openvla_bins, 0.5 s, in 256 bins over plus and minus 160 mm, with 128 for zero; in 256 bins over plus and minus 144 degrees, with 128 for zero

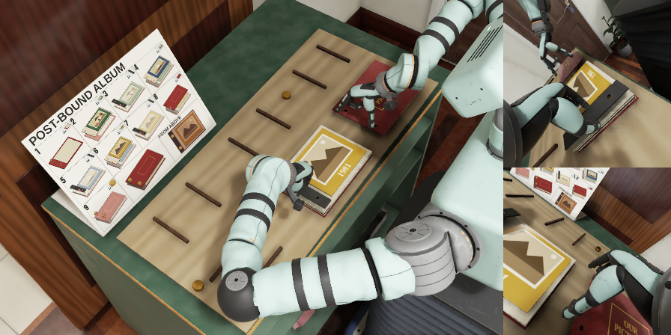R 258 -127 1462, -8 71 70, -80 -47 38, 57, tips 13 -8 104, 13 87 105, 6 36 62. L 118 50 1385, 8 55 83, -61 69 -39, 13, tips 12 -22 104, 12 -58 105, 5 -38 53. Base. Camera 1226, -6 -56 -82

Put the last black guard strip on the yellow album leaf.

128 128 128 128 128 128 180 128 128 128 128 128 128 128 128 128 126 128 130 128 128 128 0 128 128 128 129 129 127 128 128 128 128 128 128
